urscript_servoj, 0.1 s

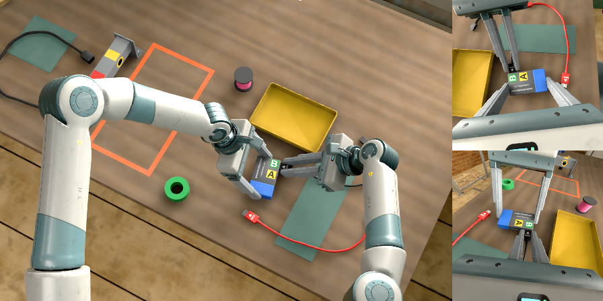R joints 79 -2 -87 33 -49 76 -88, 707 151 21, -30 70 -65, 92 39 0, 19. L joints -61 146 33 101 132 -27 142, 650 193 23, 16 -40 -90, -93 -37 0, 99. Torso joints 654. Camera 84 -197 1734, 30 27 -92, 61 -79 -3
servoj([1.3779, -0.0271, -1.5107, 0.5787, -0.8611, 1.3294, -1.5330]) # right
rq_move(218) # right
servoj([-1.0728, 2.5458, 0.5783, 1.7604, 2.3013, -0.4653, 2.4799]) # left
rq_move(57) # left
set_torso([0.654])

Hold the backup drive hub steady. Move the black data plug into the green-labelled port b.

servoj([1.3806, -0.0326, -1.5131, 0.5684, -0.8655, 1.3296, -1.5325]) # right
rq_move(255) # right
servoj([-1.0757, 2.5424, 0.5788, 1.7598, 2.3006, -0.4653, 2.4769]) # left
rq_move(84) # left
